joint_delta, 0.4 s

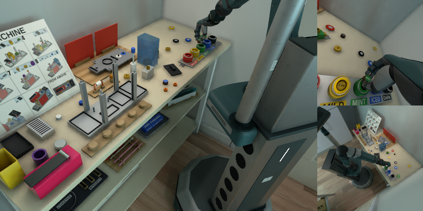R joints -3 6 128 9 1, 528 42 915, 1 1 -100, 100 5 1, 17, tips 16 31 124, 24 63 125, 7 62 125. Torso joints 525. Base. Camera -496 670 1471, 69 -29 -66, -33 -94 7

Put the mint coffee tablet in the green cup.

R515499511491497485t499505499i500498499m500496499 B500500500
